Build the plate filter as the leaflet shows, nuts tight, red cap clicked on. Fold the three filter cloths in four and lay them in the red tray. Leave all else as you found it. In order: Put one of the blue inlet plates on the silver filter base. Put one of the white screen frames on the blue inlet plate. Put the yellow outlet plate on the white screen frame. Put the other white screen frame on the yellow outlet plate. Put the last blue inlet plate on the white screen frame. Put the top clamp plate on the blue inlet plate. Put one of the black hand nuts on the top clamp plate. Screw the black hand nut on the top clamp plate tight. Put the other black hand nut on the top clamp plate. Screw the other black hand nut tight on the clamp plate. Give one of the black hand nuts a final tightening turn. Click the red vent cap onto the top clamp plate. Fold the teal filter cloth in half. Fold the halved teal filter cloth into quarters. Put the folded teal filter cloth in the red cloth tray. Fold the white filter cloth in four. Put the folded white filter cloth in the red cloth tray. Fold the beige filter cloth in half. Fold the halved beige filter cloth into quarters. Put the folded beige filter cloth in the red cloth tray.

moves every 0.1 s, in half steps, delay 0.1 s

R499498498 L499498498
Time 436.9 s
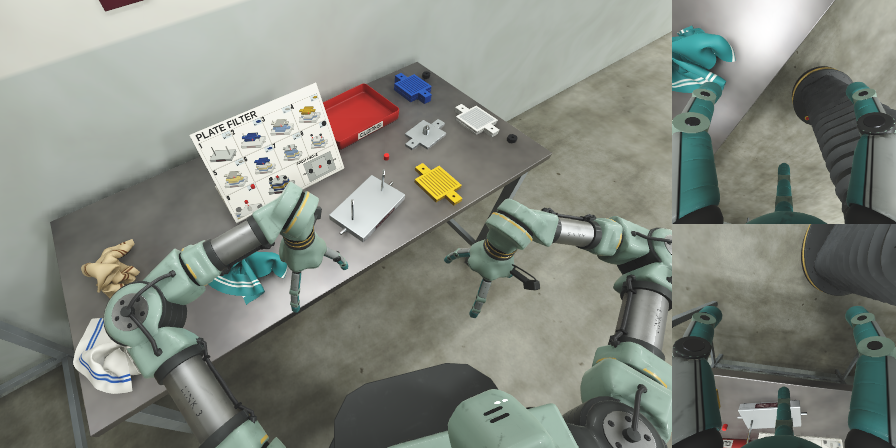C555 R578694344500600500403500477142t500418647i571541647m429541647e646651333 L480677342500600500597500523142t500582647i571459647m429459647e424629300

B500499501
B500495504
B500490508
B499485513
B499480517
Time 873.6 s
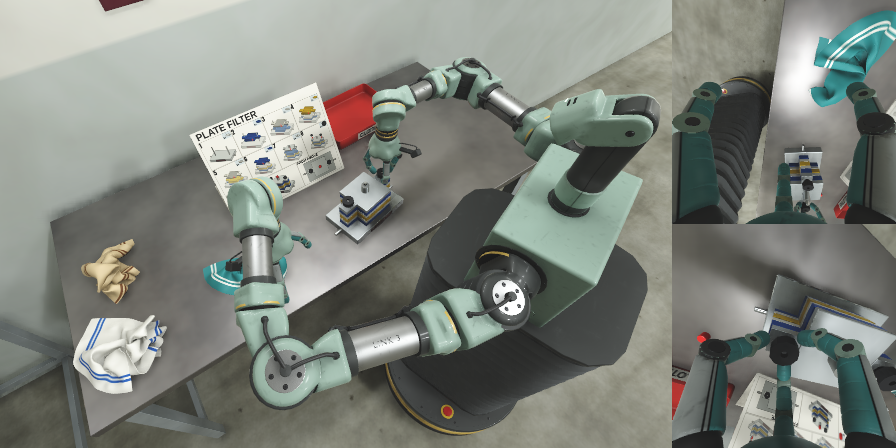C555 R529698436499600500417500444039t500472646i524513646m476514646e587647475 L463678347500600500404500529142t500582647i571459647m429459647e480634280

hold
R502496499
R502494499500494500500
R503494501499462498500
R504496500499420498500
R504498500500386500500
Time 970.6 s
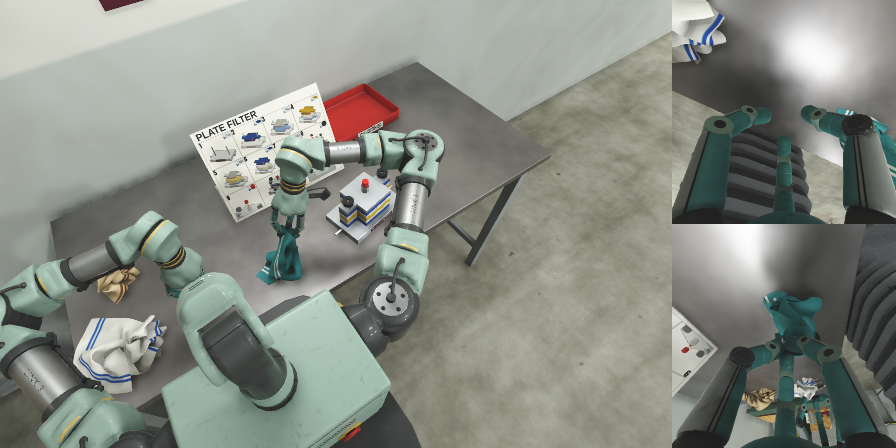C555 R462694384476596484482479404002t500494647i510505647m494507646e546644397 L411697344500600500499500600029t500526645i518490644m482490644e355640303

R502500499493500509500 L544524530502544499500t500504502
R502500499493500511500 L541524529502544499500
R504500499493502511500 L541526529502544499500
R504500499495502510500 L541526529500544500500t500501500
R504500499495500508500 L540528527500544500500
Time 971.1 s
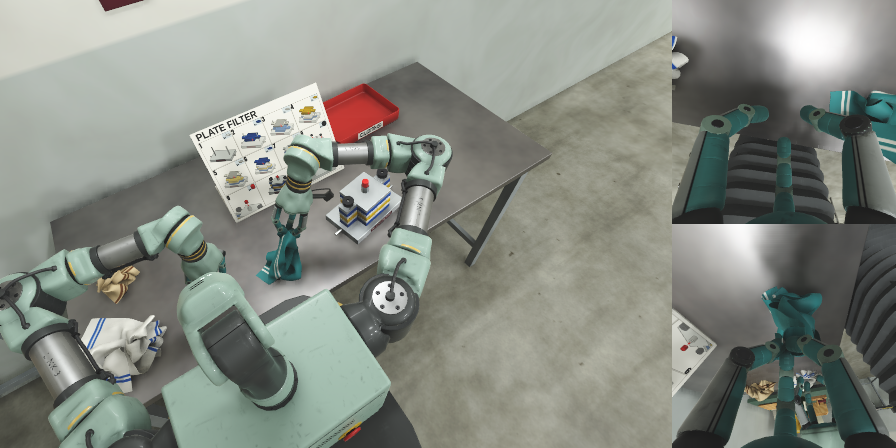C555 R462695384469593480483474405002t500494647i510505647m494507646e550647395 L420702351500600500529500596043t500530647i525486646m475485646e361642312

R503500501495500508500 L540528526500544500500
R502500499493500509500 L538528526502544499500
R502500499493500511500 L537528524502544499500
R502500499493500509500 L534526521502540499500
R502498499495500508500 L530524516500536500500
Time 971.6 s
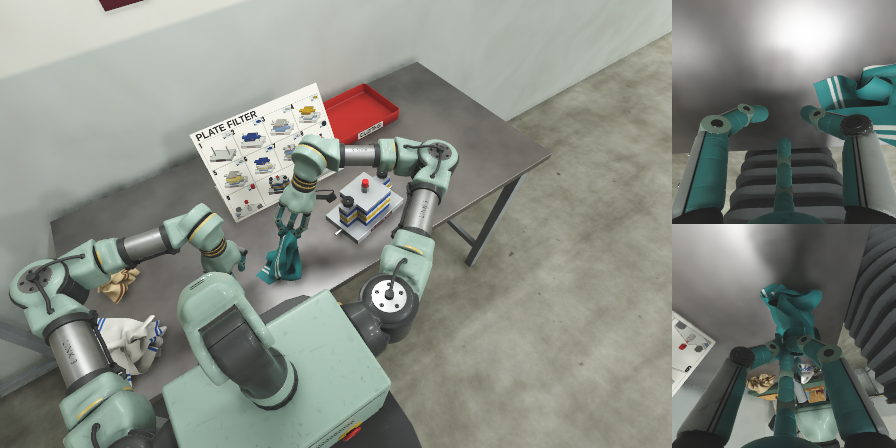C555 R462695385463590476485469406002t500494647i510505647m494507646e554649394 L427708356500600500555500583043t500530647i525485646m474485646e368643319

R501498497496500506500 L522518513500528500500
R501498497 L516514509500520500500
R501498497499500503500 L510508503502512499500
hold
hold
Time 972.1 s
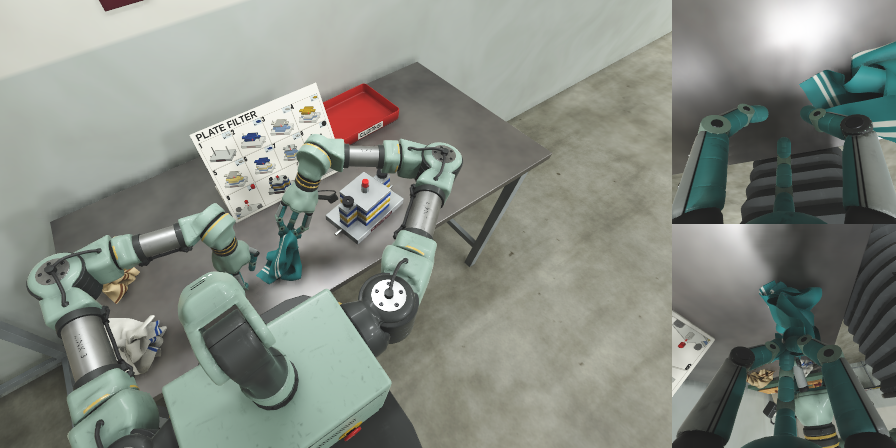C555 R463695385461588474486467407002t500494647i510505647m494507646e555650393 L430711359500600500566500575043t500530647i525485646m474485646e371644321

hold
L499496498500500500500
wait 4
R499496496 L499498496
R496496495 L496498495
hold
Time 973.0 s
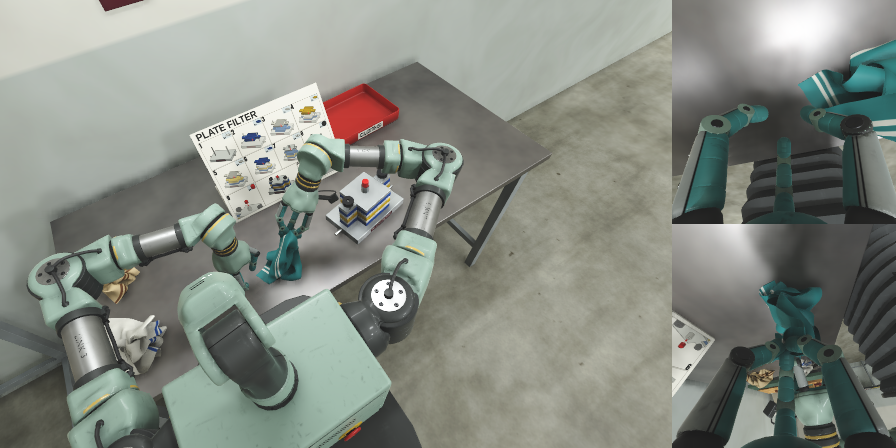C555 R463695385461588474486467407002t500494647i510505647m494507646e555650393 L431711359500600500567500574043t500530647i525485646m474485646e371644321

hold
hold
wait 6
L505500502500496500500t500498500i498501500m502501500
L512504508500490500500t500496499i495503499m505503499
L522510519500484500500t500486495i483510492m518510492
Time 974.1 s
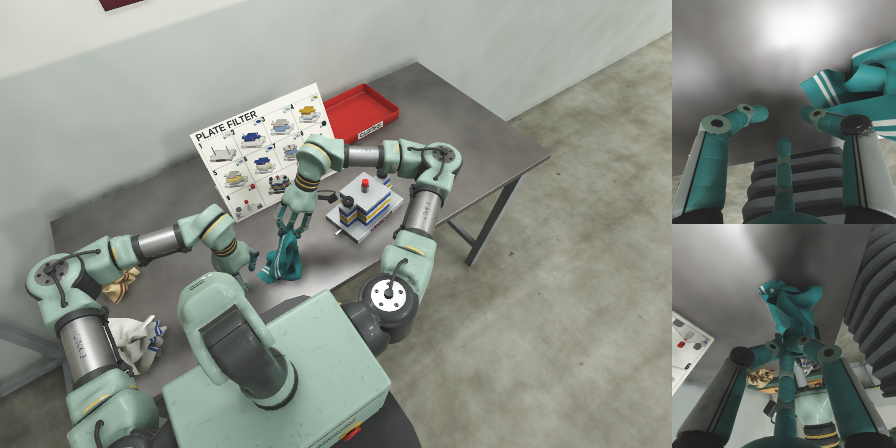C555 R462695385461588474486467407002t500494647i510505647m494507646e555650393 L430711359500600500566500575042t500529646i525486646m475486646e372645321

L529516525500478500500t500497499i496502499m504502499
L535524530500472500500t500488496i486508494m514508494
L537530531500470500500t500505503i508495504m492495504
L537536529502468499500
L533540526502470499500t500508503
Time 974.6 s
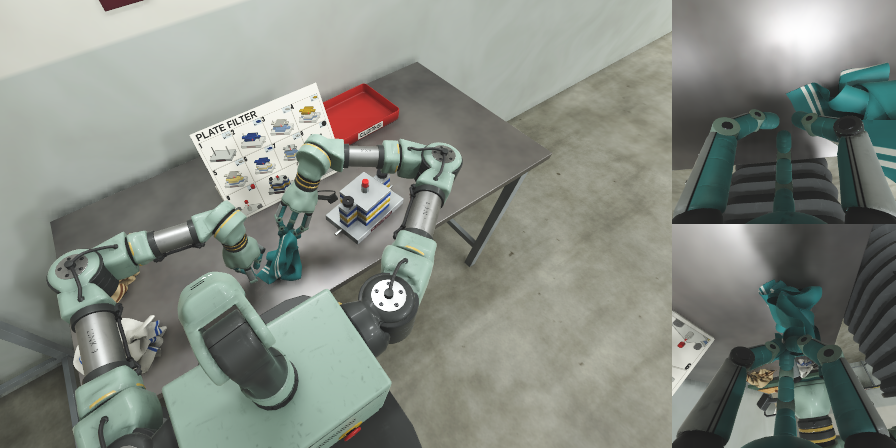C555 R462695385461588474486467407002t500494647i510505647m494507646e555650393 L436715363500600499555500584016t500518643i513493642m487493642e377648326

L528542517502474499500
L522538513500478500500
L515532505
L508524503
L504516499
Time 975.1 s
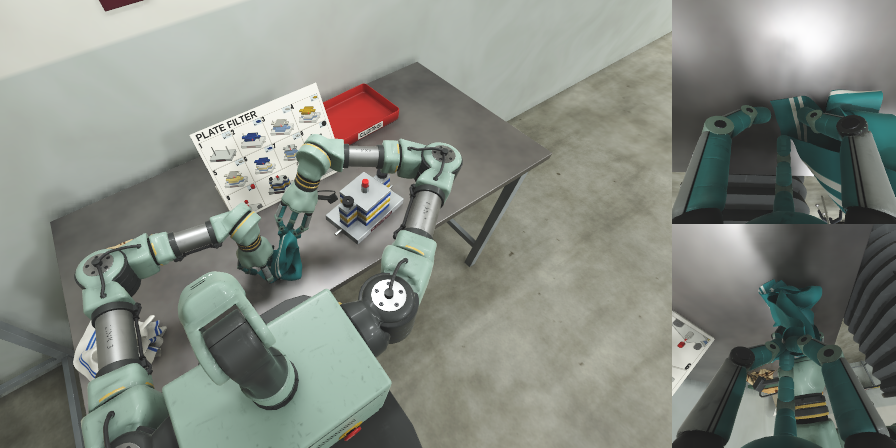C555 R462695385461588474486467407002t500494647i510505647m494507646e555650393 L441724368500600499539500592036t500526646i522487646m478487646e383656329

hold
hold
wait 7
L499498498
L499500498
L499502498
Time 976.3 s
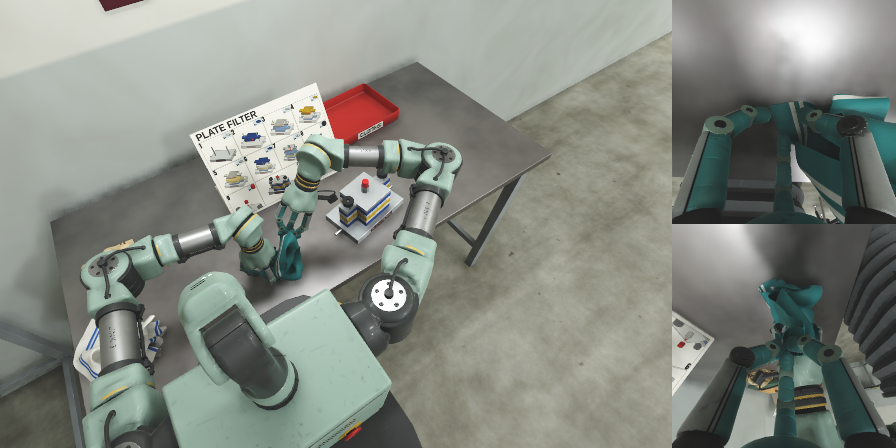C555 R462695385461588474486467407002t500494647i510505647m494507646e555650393 L442725368500600500539500592036t500526646i522487646m478487646e384657329

L499504496
L499504496
L499506496
hold
L501504497
hold
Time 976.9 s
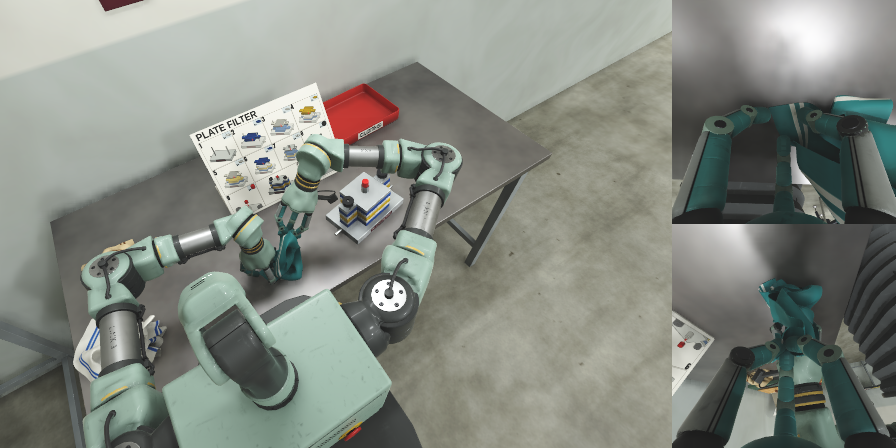C555 R462695385461588474486467407002t500494647i510505647m494507646e555650393 L442726368500600500539500592036t500526646i522487646m478487646e384657329

R499498496 Lm499500501
L499504496
Lt500501501
L499504496
hold
Lt500498501i498501501m501502501
Lt500496500i496502500m503503500
L499504496t500495500m504503500
Lt500495500i495503500m504503500
L499502496t500496500i496503500m504502500
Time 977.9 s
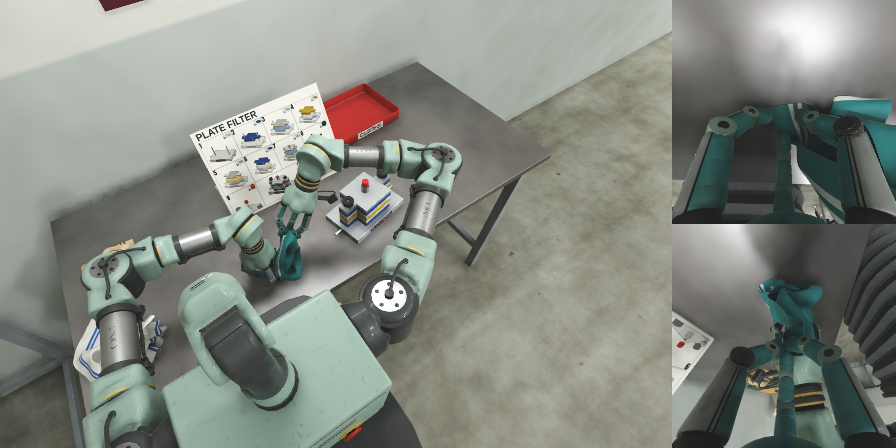C555 R462695384461588474486467407002t500494647i510505647m494507646e555650393 L442726368501600500539500592027t500521646i519489647m482489646e384657329

Lt500496500i496503500
Lt500496501i495503500m503502501
L499504496t500496501m503502501
Lt500496501i495502500m503502501
Lt500495500i495503500m504502500
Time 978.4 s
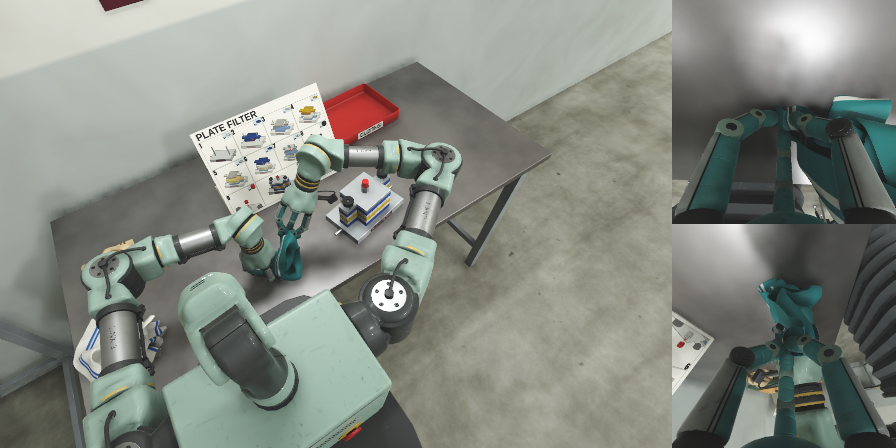C555 R462695384461588474486467407002t500494647i510505647m494507646e555650393 L442726368501600500539500592014t500514647i513492647m487492646e384657329

L499504496t500495500i495503500m504502500
Lt500495500i495503500m504502500
Lt500501500i495503499m504503500
Lt500501500i494504499m505503500
Li493504498m501501499
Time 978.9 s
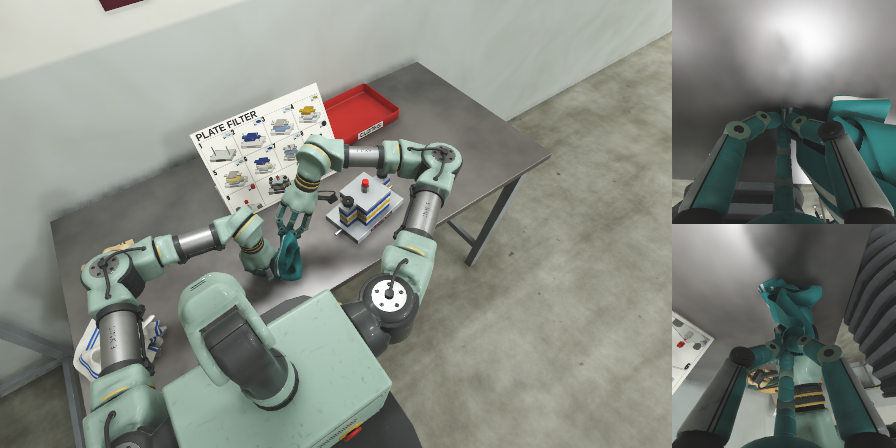C555 R462695384461588474486467407002t500494647i510505647m494507646e555650393 L442726368500600500539500592006t500510647i509494648m490494647e384657329

Li494504499
hold
Lt500495498i494504496m507504497
Lt500492496i490506493m511506495
Lt500490495i488507492m512507494
hold
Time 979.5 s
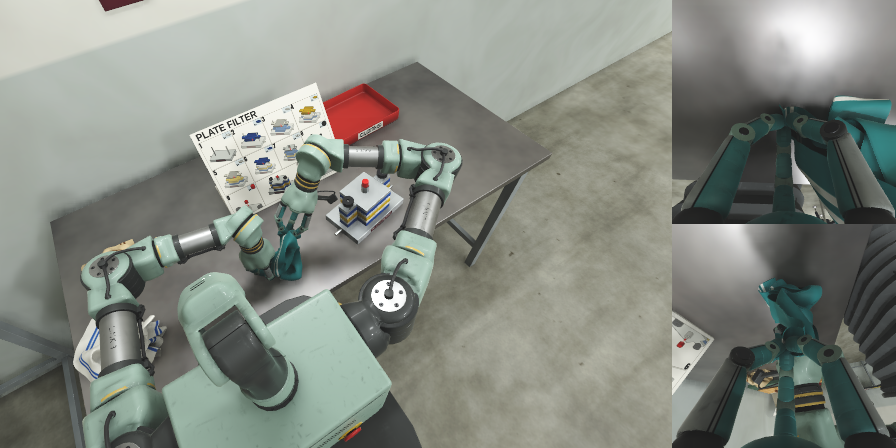C555 R462695384461588474486467407002t500494647i510505647m494507646e555650393 L442726368500600500539500592002t500511647i505496647m492495647e384657329

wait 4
Lt500484491i480513485m520512486
L500502494t500474483i469519471m531518473
R499492498 L498492494501498502500t500469478i465522462m536521465
R499484498501500497500 L495480491501494502500m535521465
R499474496504500494500 L490460491501490502500
R499466496507500491500 L485444489500486500500
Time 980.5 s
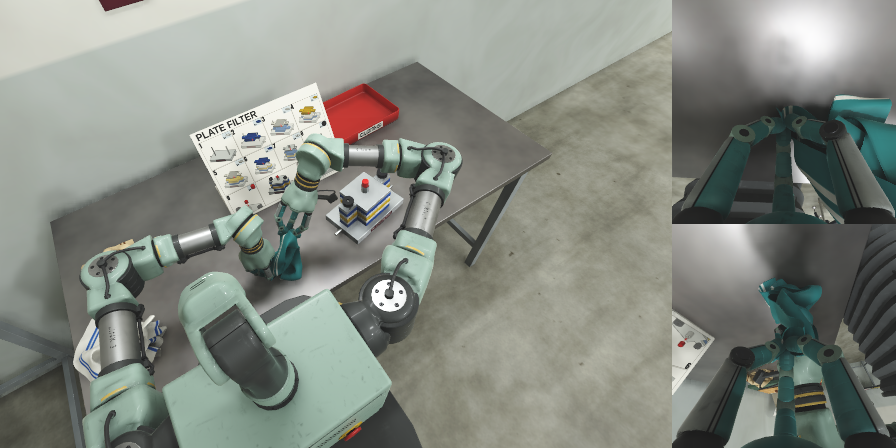C555 R462694385461589475486467407002t500494647i510505647m494507646e554649394 L441724368500600500537500593000t500509646i502495646m493495646e383656329

R494458496508500488500 L479434484500478500500
R492454495510500488500 L473430480500468500500
R488452496510500486500 L466432479500462500500
R483450496510500486500 L461434476500458500500
R481450496509500484500 L454438475500456500500
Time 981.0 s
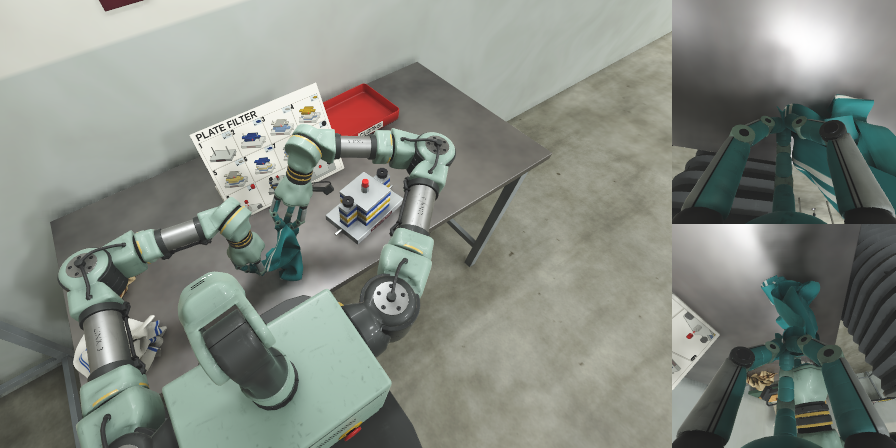C555 R461686385469593480484474405002t500494647i510505647m494507646e548643396 L436712365500600500518500598000t500509646i502495646m493495646e377648326

R481450496511500483500 L451440474500454500500
R481452496511500485500 L449442472500454500500
R483452496510500486500 L447442473500456500500
R483452496508500488500 L448442475500456500500
R483452496507500489500 L448440477498456501500
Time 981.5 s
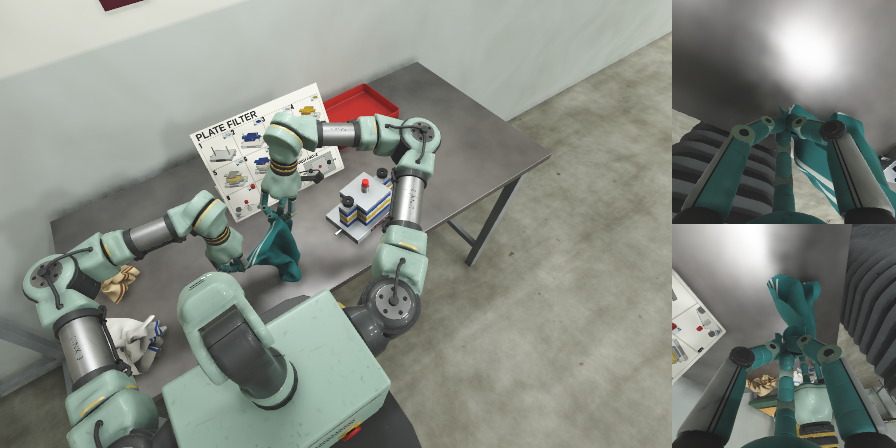C555 R458678385478596486482481404002t500494647i510505647m494507646e541635397 L427702361500600500490500600000t500509646i502495646m493495646e371644321

R483452496507500491500 L452438480498458501500
R483452496507500491500 L455434483498462501500
R483452496505500492500 L456430485500468500500
R483452496505500492500 L458428486500472500500
R481452496505500492500 L458426486500472500500
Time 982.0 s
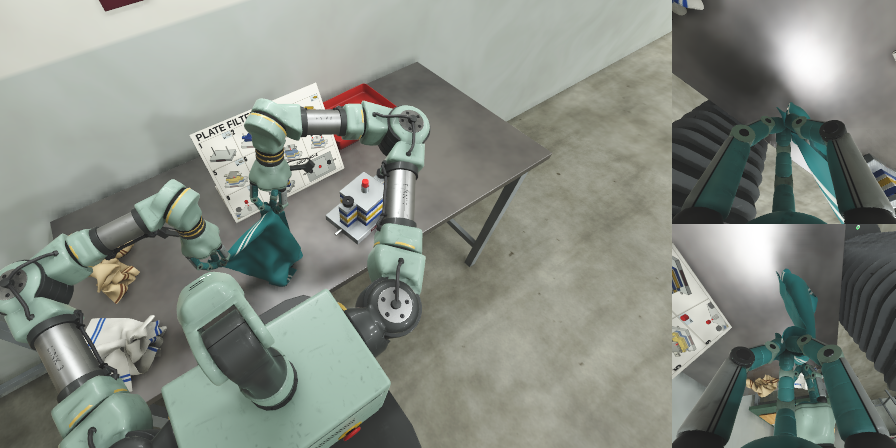C555 R455668385484598490481487403002t500494647i510505647m494507646e532626397 L417688357500600500463500593000t500509646i502495646m493495646e363635313

R481452494505500492500 L459424488500474500500
R481452494507500491500 L461422487500474500500e485460472
R481452494507500491500 L461420487500474500500
R483452494507500491500 L463420486500474500500i467522464
R481452494505500492500 L461418487500474500500
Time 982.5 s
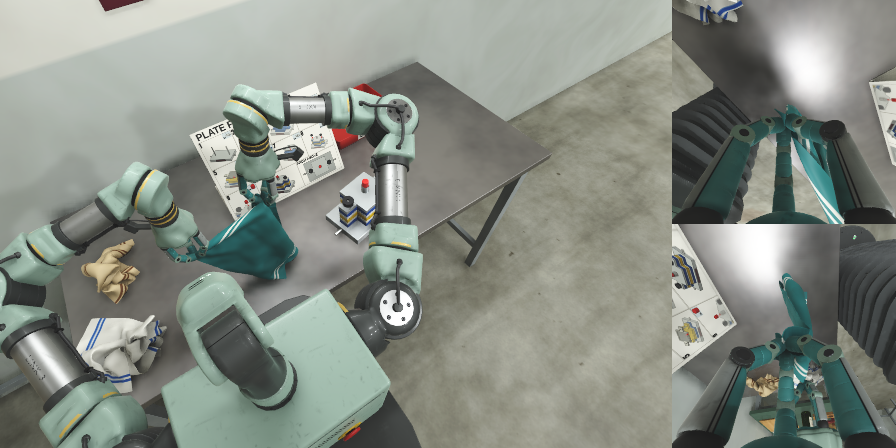C555 R451659384491599494480492402002t500494647i510505647m494507646e525617395 L409674355500600500447500585000t500509646i502495646m493495646e360627307

R481452494505500492500 L463416488500476500500
R481452494505500492500 L463414488500476500500
R481454494505500492500 L466412489500474500500
R481454496505500492500 L468412489500474500500
R483458496505500492500 L470418490501476502500
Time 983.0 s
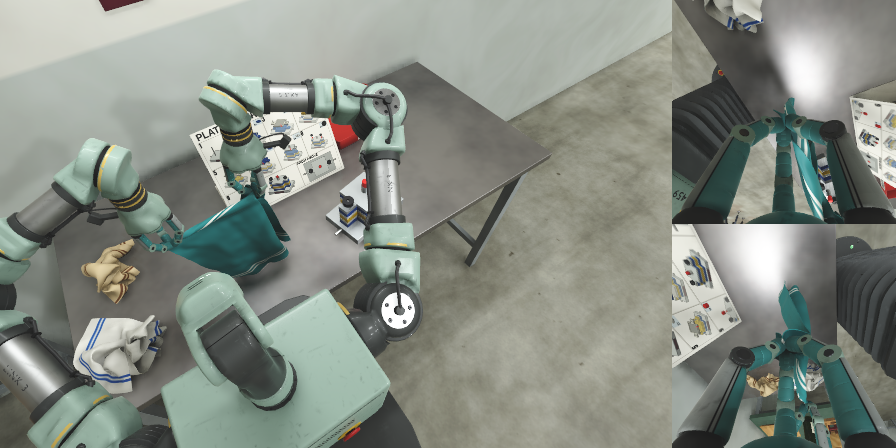C555 R448651384496600497480496402002t500494647i510505647m494507646e519610392 L403659354500600500435501576000t500509646i502495646m493495646e359618301

R485462495506500493500 L475428490501480502500
R490472495504500494500 L482442492501484502500
R492478497 L487456494500488500500
R497486497 L492472497
R499492498502500499500
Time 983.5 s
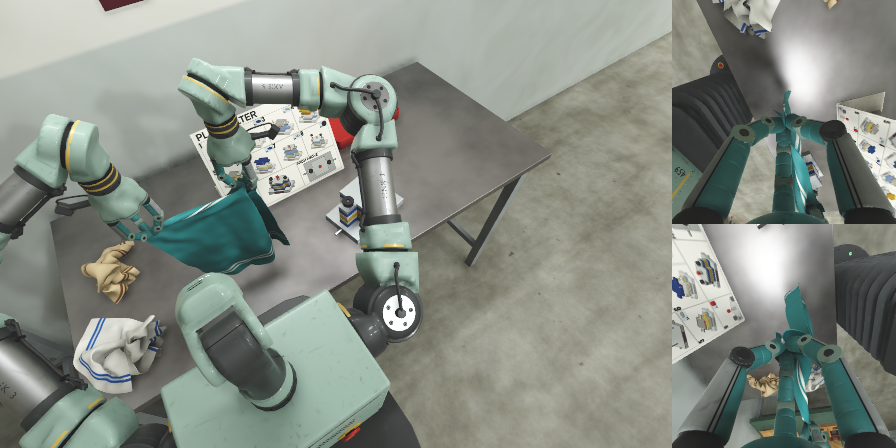C555 R445646384500600500480500402002t500494647i510505647m494507646e514604388 L398647353500600500426500567000t500509646i502495646m493495646e361609297

hold
hold
hold
hold
hold
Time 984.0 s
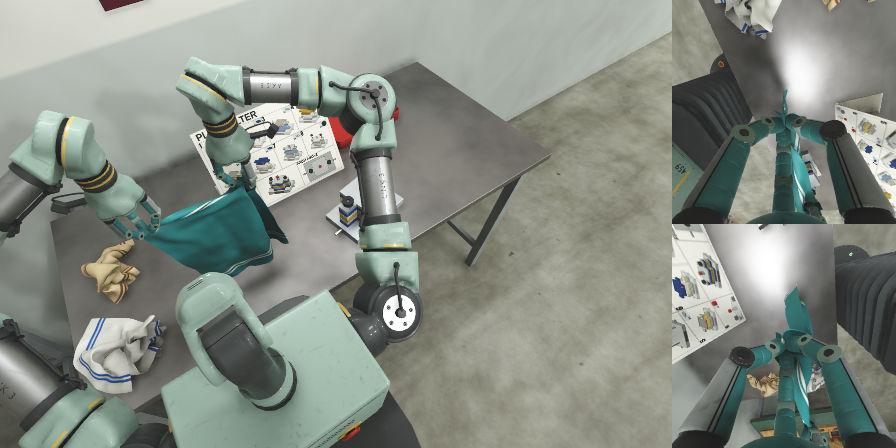C555 R445645384500600500480500402002t500494647i510505647m494507646e513603388 L398646353500600500426500567000t500509646i502495646m493495646e361608296

hold
hold
hold
hold
hold
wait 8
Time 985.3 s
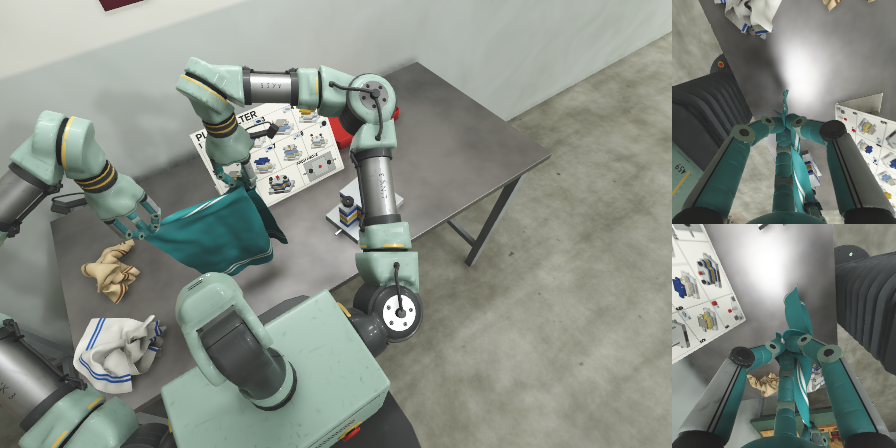C555 R445645384500600500480500402002t500494647i510505647m494507646e513603388 L398646353500600500426500567000t500509646i502495646m493495646e361608296

hold
hold
hold
hold
hold
hold
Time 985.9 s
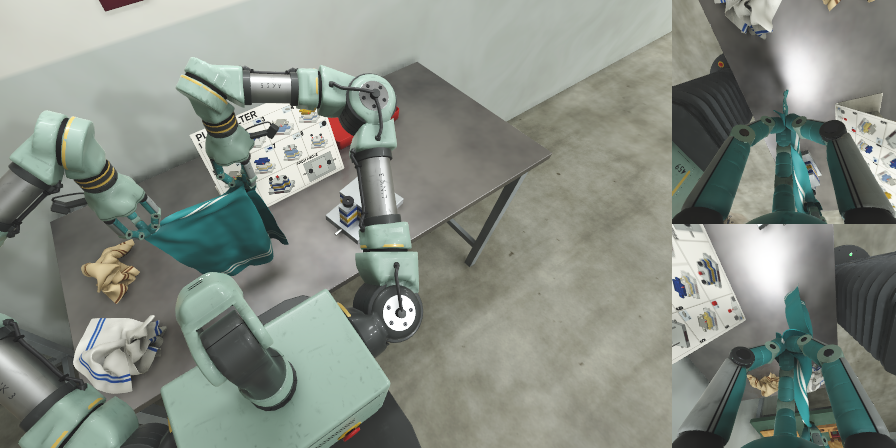C555 R445645384500600500480500402002t500494647i510505647m494507646e513603388 L398646353500600500426500567000t500509646i502495646m493495646e361608296

hold
hold
hold
hold
hold
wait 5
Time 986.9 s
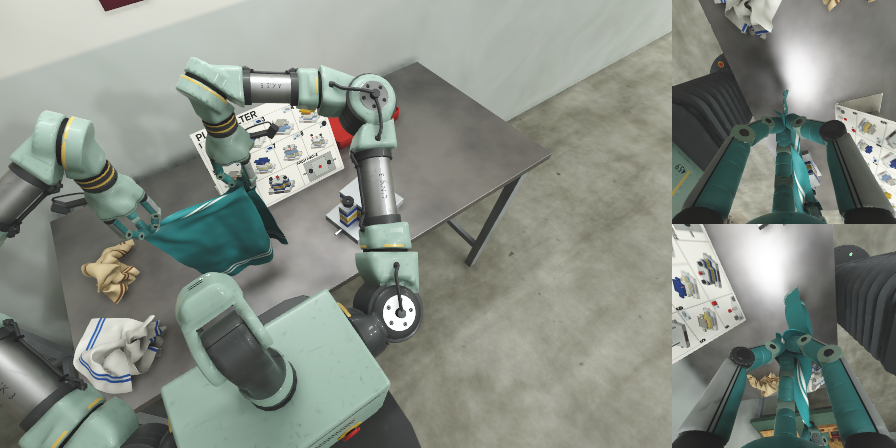C555 R445645384500600500480500402002t500494647i510505647m494507646e513603388 L398646353500600500426500567000t500509646i502495646m493495646e361608296

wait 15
R504500488 L504498488
R509502477 L506498476
R513506461 L512498459
R519510448 L518498446
R522512434 L522498434
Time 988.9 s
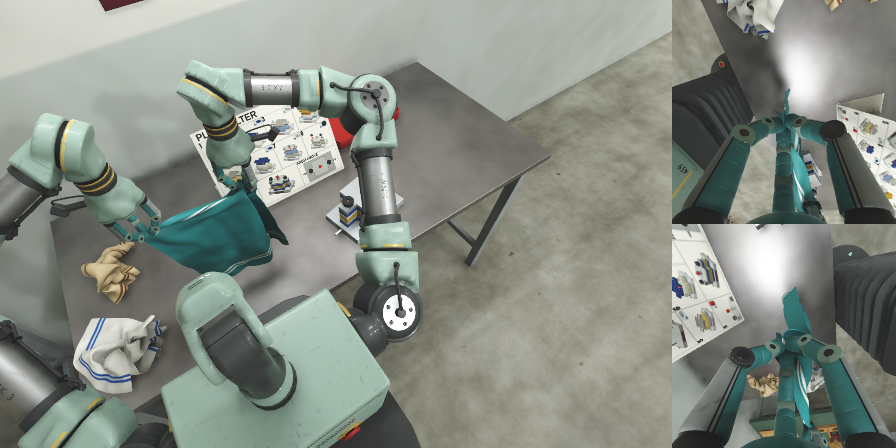C555 R446646380500600501480500402002t500494647i510505647m494508646e514603388 L399646349500600500426500567000t500509646i502495646m493495646e360608294

R525516426 L525500426
R528516421 L526500422498500501500
R527518419 L528500421
R527518419 L527500419e482514481
R527518419497500499500 L527498419e483516483
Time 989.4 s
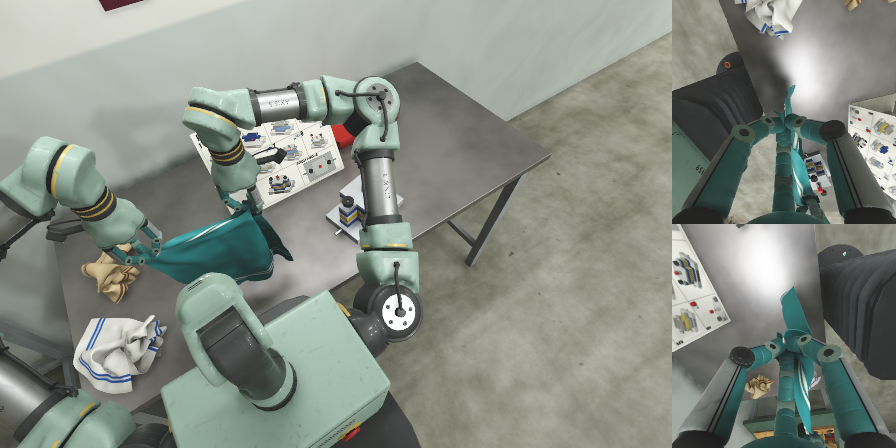C555 R450649368500600501480501402002t500494647i510505647m494508646e515605389 L403646337500600500426500567000t500509646i502495646m493495646e356609290

R529518418 L527498419
R527518419 L528498421
R525516426 L526500428
R522514434 L523500436
R519510448 L518500451
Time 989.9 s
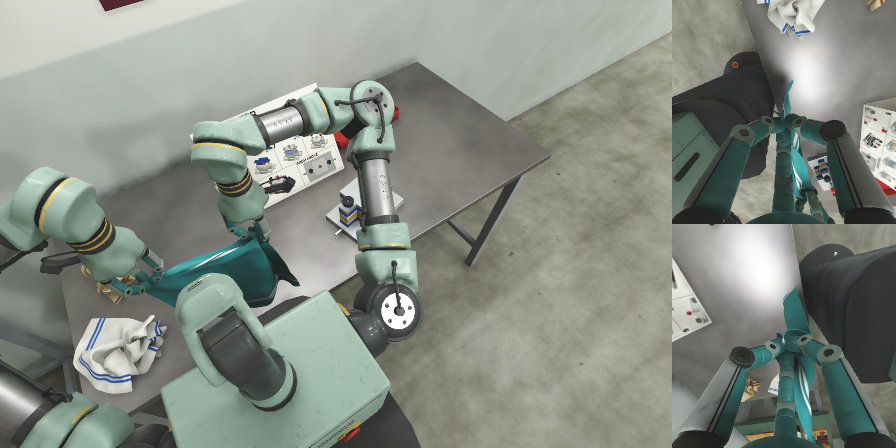C555 R455653352500600500480500402002t500494647i510505647m494508646e511608390 L409646321500600500426500567000t500509646i502495646m493495646e353612287

R515506460 L514498463
R510504475 L509498477
hold
R504500494
hold
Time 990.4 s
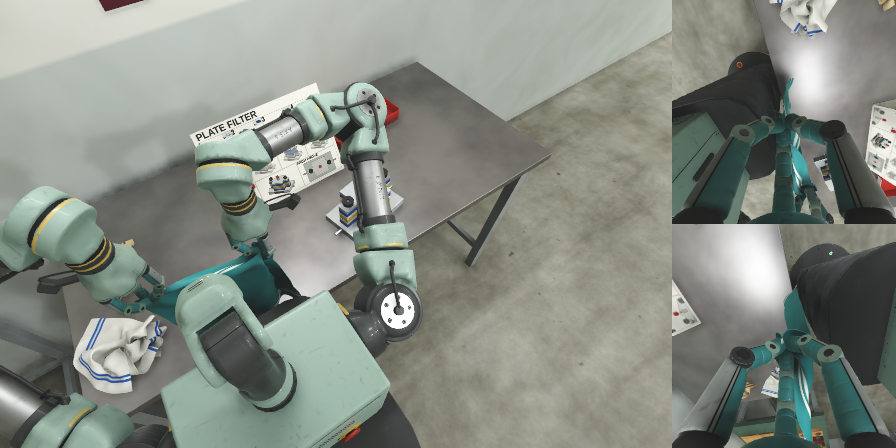C555 R457654345500600500480500402002t500494647i510505647m494508646e509608390 L411647315500600500426500567000t500509646i502495646m493495646e353612286

hold
hold
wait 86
R502500499
R502506499 L501506497
R500518500 L498516501
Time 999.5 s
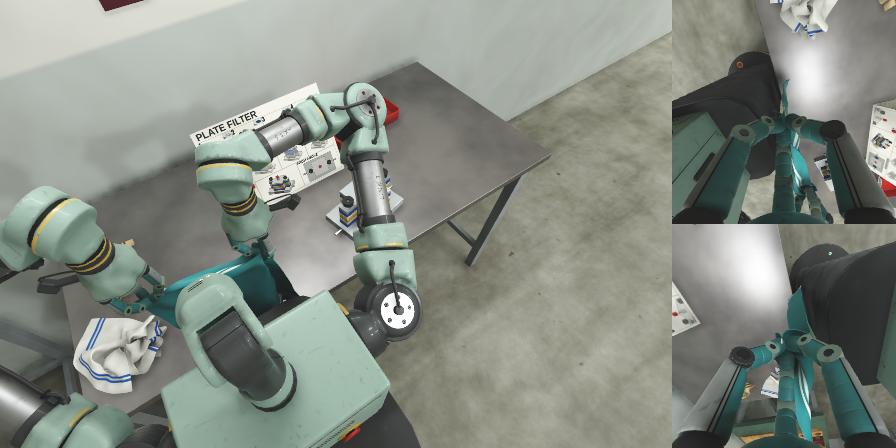C555 R457655345500600500480500402002t500494647i510505647m494508646e509609390 L411646315500600499426500567000t500509646i502495646m493495646e353613286

R497532503 L495532504
R494542507 L491542510
R489550511 L487550516503498501500
R487552516 L484552521
R483550522 L480552527
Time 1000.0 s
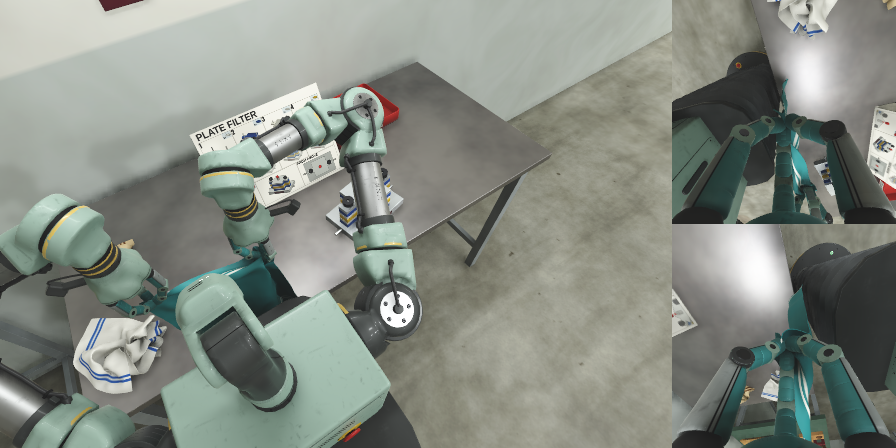C555 R456661346500600500480500402002t500494647i510505647m494508646e508613392 L409652316500600499425500567000t500509646i502495646m493495646e351617287

R480546527 L475550531
R476542533 L471548537
R475540535 L469544542500500500500
R472538539 L466542545
R473538540 L465542548
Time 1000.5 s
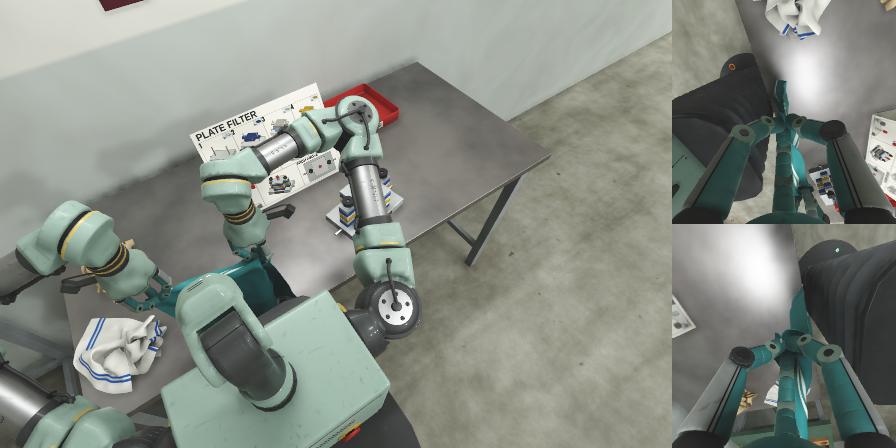C555 R451671353501600499480499402002t500494647i510505647m494508646e506620395 L404664324500600500425500566000t500509646i502495646m493495646e348625286

R471538541503500501500 L465542548
R471538541 L466542545
R472538539 L468544544
R474540538 L469546542
R476540537 L471546541
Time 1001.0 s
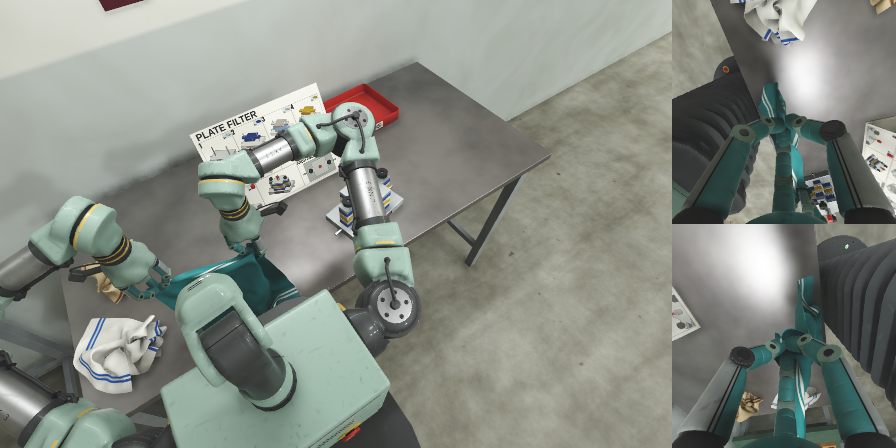C555 R445679361500600500479500402002t500494647i510505647m494508646e505624396 L397672333500600500425500566000t500509646i502495646m493495646e347630287

R476542537 L471548541
R475540535 L472548539
R475542535 L472548539
R475542535 L472548539
R475542535 L470548539
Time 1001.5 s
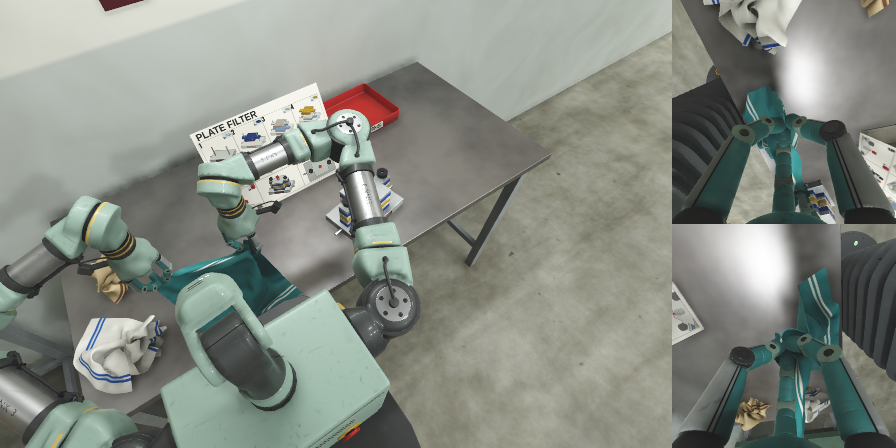C555 R440687368500600500479500402002t500494647i510505647m494508646e503630397 L391682342500600500425500566000t500509646i502495646m493495646e347635288

R476542537 L472550539
R475542535 L473550540
R476542537 L473550540
R476542537 L473550540
R476542537 L470548539
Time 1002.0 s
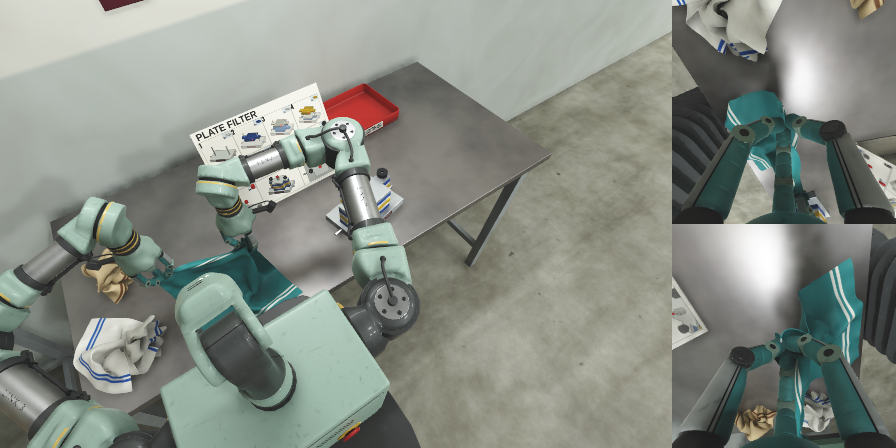C555 R434696375500600500479500402002t500494647i510505647m494508646e501635397 L385692350500600500425500566000t500509646i502495646m493495646e347641291

R476542537 L470548539
R474542538 L470548539
R474540538 L471548541
R474540538 L471546541
R474540538 L471546541
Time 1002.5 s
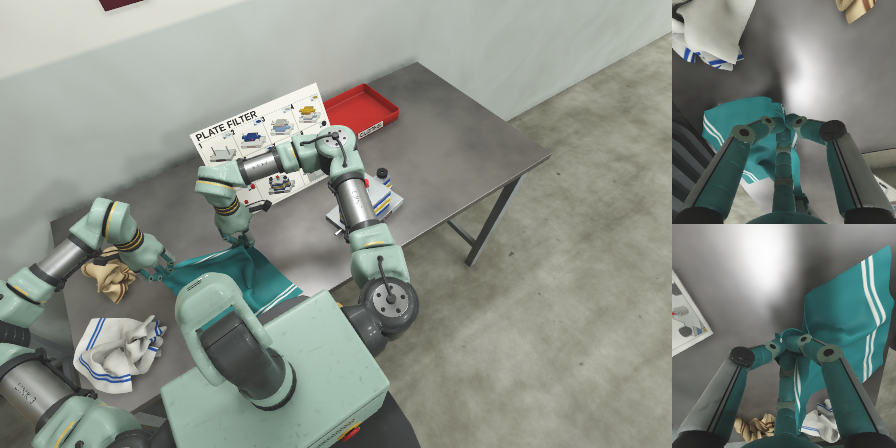C555 R429705383500600500479500402002t500494647i510505647m494508646e497640397 L379702358500600500425500566000t500509646i502495646m493495646e349646295

R472540539 L471546541
R472542539 L471546541
R473540540 L471546541
R473540540 L471544541
R473540542 L469544542
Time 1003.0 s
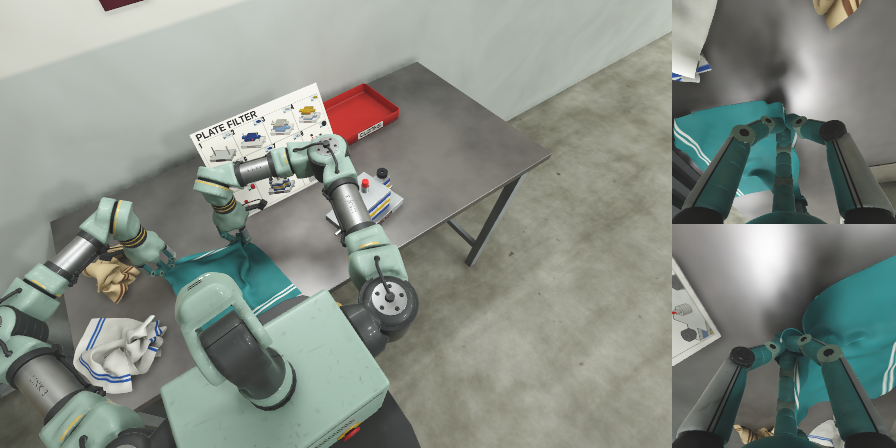C555 R423713391500600500479500402002t500494647i510505647m494508646e492646396 L373712366500600500425500566000t500509646i502495646m493495646e352651300

R473538542 L471544541
R476536537 L473540540
R479530534 L479534534
R485522527 L483526528
R489516521 L488518519
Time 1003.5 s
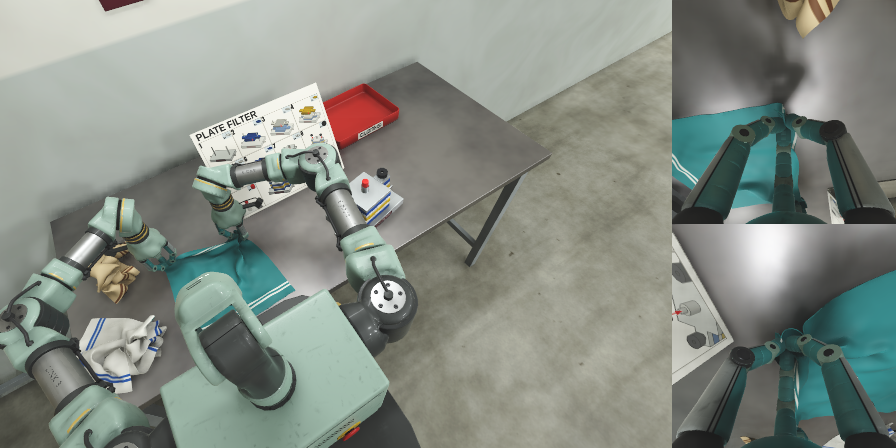C555 R418721398500600500480500402002t500494647i510505647m494508646e487650394 L368720374500600500425500566000t500509646i502495646m493495646e356656305

L493510511
R498502505
hold
hold
hold
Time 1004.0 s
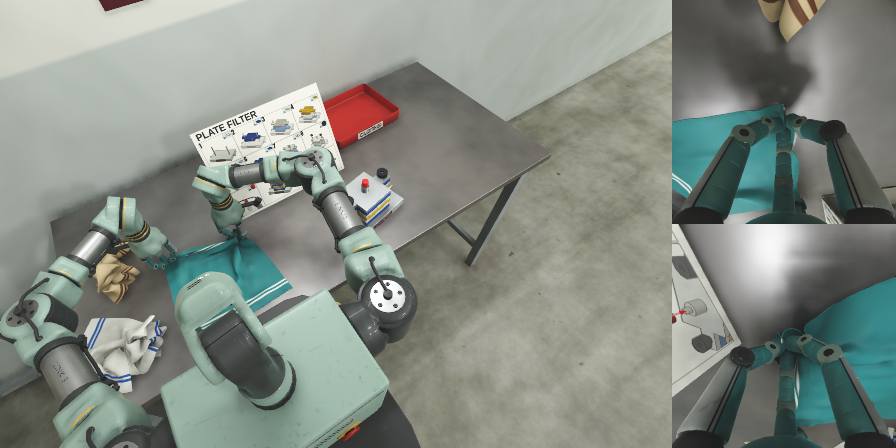C555 R417723401500600500480500402002t500494647i510505647m494508646e486651394 L366723377500600500425500566000t500509646i502495646m493495646e357657306

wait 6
R502500499
R502504499 L501498497
R502510499
R502510499
R502512499 L501498497
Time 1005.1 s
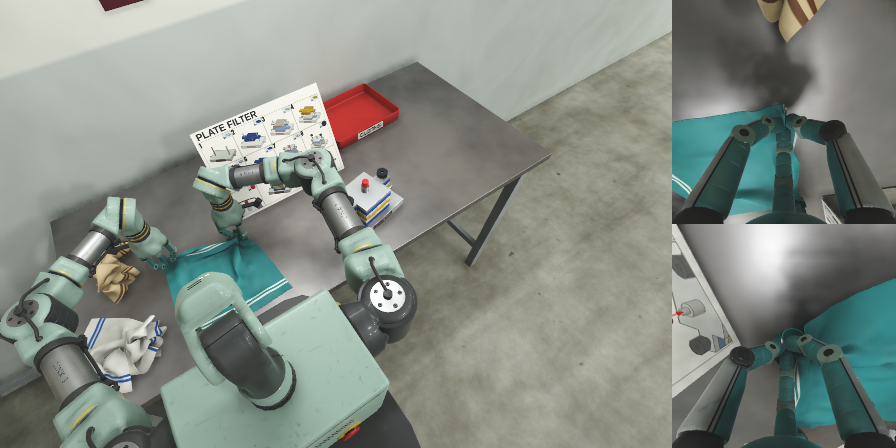C555 R417724401500600500480500402002t500494647i510505647m494508646e486652394 L366723377500600500425500566000t500509646i502495646m493495646e357657306

R501510497
R503508497
R503506497498500501500 L502498499
hold
L500498500498502501500
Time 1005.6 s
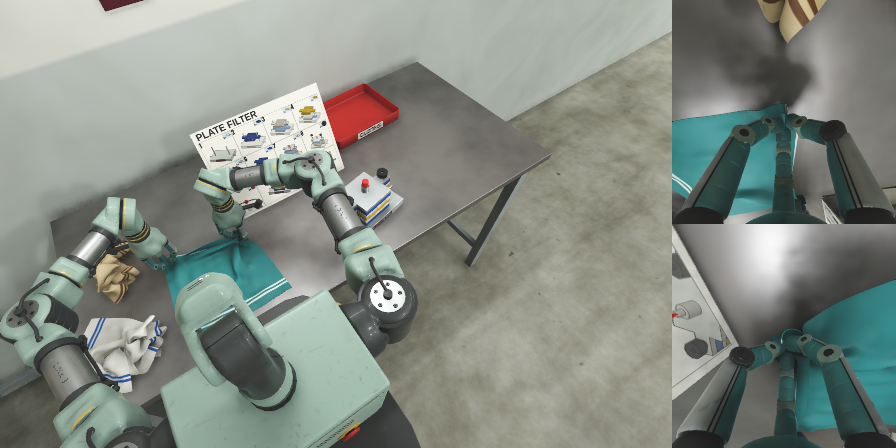C555 R417725401500600500479500402002t500494647i510504647m494508646e486653394 L366723377500600500425500566000t500509646i502495646m493495646e357657306

R503504497500500500500
hold
L501498497500500500500
L501498497
R502498499
hold
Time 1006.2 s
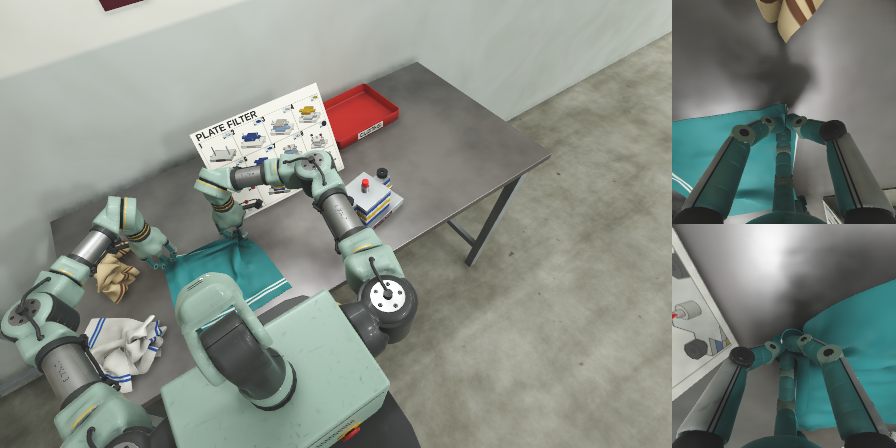C555 R416725401500600500479500402002t500494647i510504647m494508646e486653394 L366723377500600500426500567000t500509646i502495646m493495646e357657307

hold
hold
hold
hold
R502498499
